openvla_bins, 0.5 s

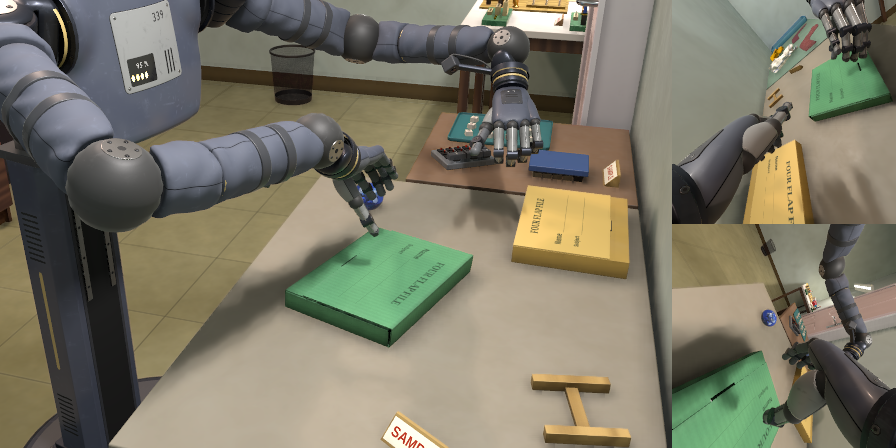R 57 -23 1207, 46 73 50, 6 -59 80, 82, tips 15 -2 124, 21 95 126, 4 95 126, -12 96 122, -27 96 106. L 282 -93 1315, 4 96 26, 11 -26 96, 0, tips 65 -96 80, 23 -61 92, 5 -62 96, -12 -58 91, -30 -52 79. Base. Camera 1392, 0 -89 -45

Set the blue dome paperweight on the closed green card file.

128 128 128 128 128 128 219 128 128 128 128 128 128 128 128 128 128 128 128 128 128 128 128 128 129 128 128 128 0 128 128 128 128 128 128 128 128 128 128 128 128 128 128 128 128 128 163
